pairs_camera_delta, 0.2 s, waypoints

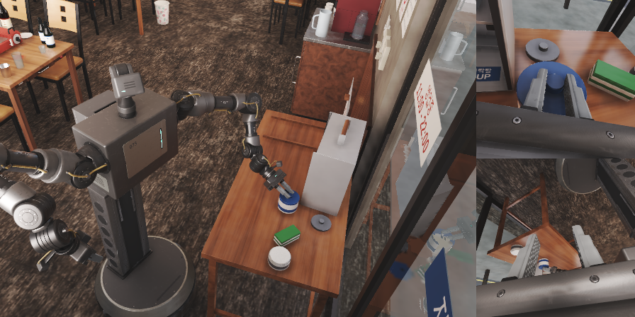R -448 294 1170, 19 44 88, -82 -43 39, 46. L 244 169 1816, 70 70 -15, -62 48 -61, 24. Base. Camera 1411, 7 -75 -66

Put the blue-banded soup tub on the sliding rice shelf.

R: position x=+0 y=+0 z=+0 | L: position x=-20 y=-30 z=+31 rotation rx=+0.2 ry=-3.6 rz=-3.3 grip=-24 | base forward=+0 left=+0 turn_left=+0.0
